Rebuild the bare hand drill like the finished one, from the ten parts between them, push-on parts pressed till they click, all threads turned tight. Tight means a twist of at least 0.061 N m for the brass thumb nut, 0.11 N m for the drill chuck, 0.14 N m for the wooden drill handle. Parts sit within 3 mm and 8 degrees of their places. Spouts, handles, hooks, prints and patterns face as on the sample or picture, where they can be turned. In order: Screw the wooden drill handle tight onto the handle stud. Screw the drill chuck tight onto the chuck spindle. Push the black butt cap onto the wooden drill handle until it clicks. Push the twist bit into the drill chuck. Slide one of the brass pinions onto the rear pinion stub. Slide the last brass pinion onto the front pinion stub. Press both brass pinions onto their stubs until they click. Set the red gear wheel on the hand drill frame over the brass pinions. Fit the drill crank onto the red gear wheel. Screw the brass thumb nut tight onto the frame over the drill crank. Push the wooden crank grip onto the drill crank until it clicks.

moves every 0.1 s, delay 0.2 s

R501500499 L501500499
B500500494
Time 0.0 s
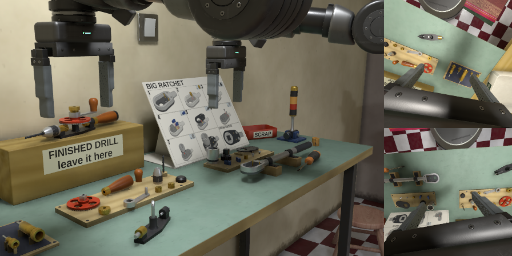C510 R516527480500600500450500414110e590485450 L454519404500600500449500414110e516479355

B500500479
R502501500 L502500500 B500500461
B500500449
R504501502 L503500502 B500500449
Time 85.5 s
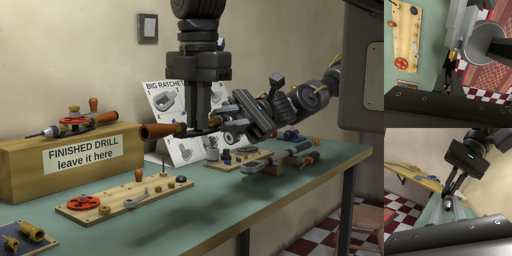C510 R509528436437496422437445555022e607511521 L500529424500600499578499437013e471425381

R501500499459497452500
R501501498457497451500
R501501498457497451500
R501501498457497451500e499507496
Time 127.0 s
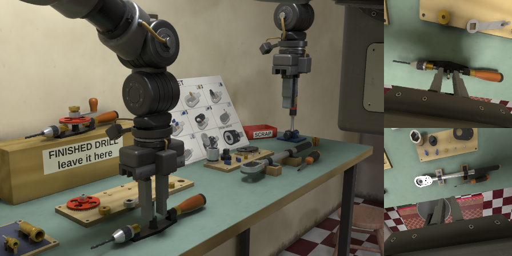C510 R557532501500600501561499579014e610446527 L481565418500600500568500573023e453463373

L504476522512517495500e495491485
L505488532518525494500
L506497539522530494500
L507503543526533495500
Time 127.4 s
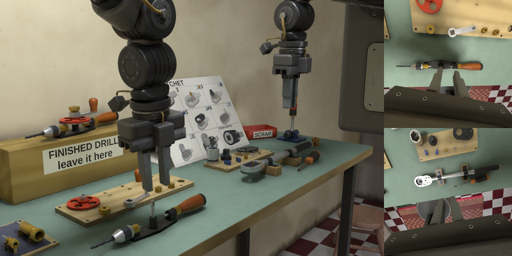C510 R557532501500600501561499579014e610446527 L482555426507599515582486555026e452458367

L507504546529534497500
L507504546531533500500
L506503546533531503500
L506503545534529505500e500536499
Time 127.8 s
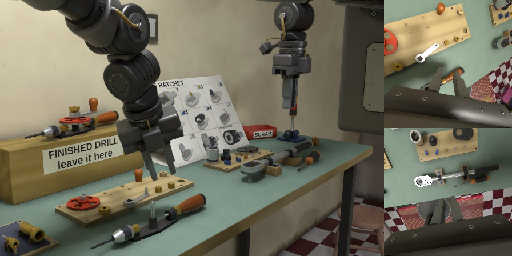C510 R557532501500600501561499579014e610446527 L484556444524588542596471506026e449468360

L506504543534527506500
L506507537531522507500
L505512530526517506500
L504515520518511504500
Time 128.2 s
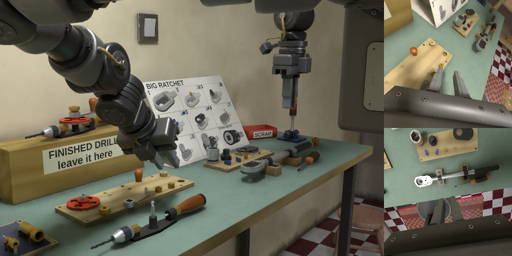C510 R557532501500600501561499579014e610446527 L485557461537567565591487461026e449481359

L503517511511506503500
L502515504
L502511501
L501505499
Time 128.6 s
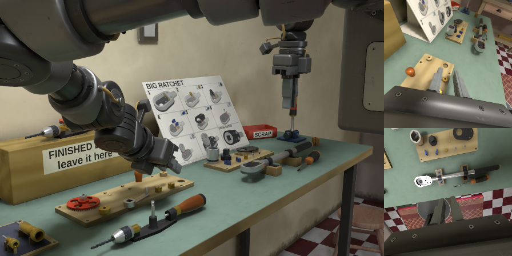C510 R557532501500600501561499579014e610446527 L486563467541557572587500450026e451490361

hold
hold
hold
hold
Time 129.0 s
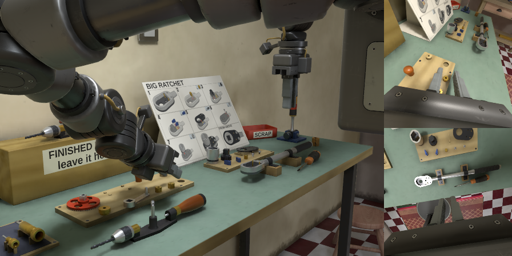C510 R557532501500600501561499579014e610446527 L486564467541557572587500451026e451491361

L501504499
L500508499
L500512499
L500514499
L501513499
L501509499
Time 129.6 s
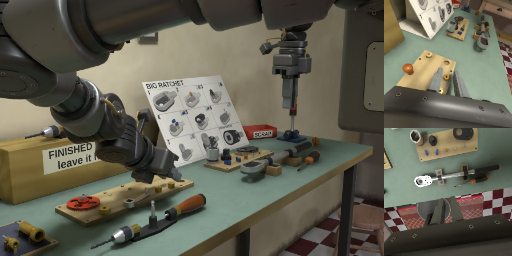C510 R557532501500600501561499579014e610446527 L485567467541557572587500451026e452494362

L500503499500500500500
L501501499
hold
L501500499500500500484
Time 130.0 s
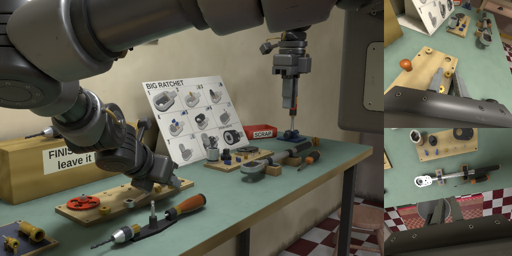C510 R557532501500600501561499579014e610446527 L485570467541557572587500451026e452495362

L501500499
hold
hold
hold
hold
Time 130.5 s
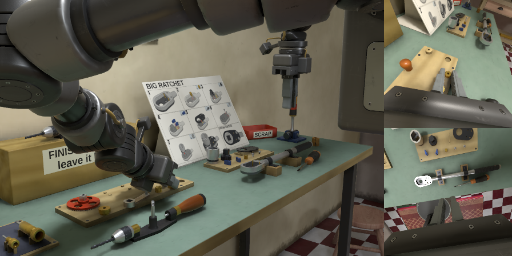C510 R557532501500600501561499579014e610446527 L485570467541557572587500451014e452495362

L501500499500500500496
L501500499500500500505
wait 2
L501499499
L501496499
L501490499
L501484499
L500479497498498497500
